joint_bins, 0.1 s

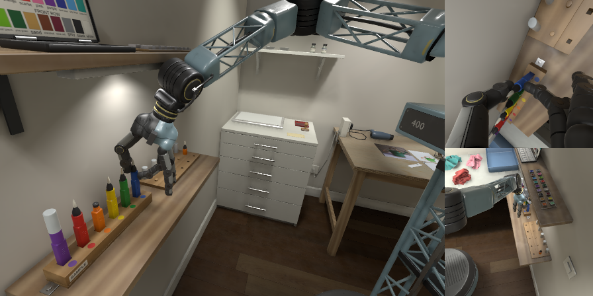R joints 50 75 64 99 78 -44 52, 862 -96 116, 45 3 -89, -89 -8 -45, 17, tips 0 -21 175, 30 109 169, 0 19 177, -30 105 171. Torso joints 694. Base. Camera 643 451 443, -3 -91 -41, -100 0 7

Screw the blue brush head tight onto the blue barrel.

126 127 127 128 125 124 142 3 128 128 128 128 128 128 128 127 127 128 125 129 128 128 128 128
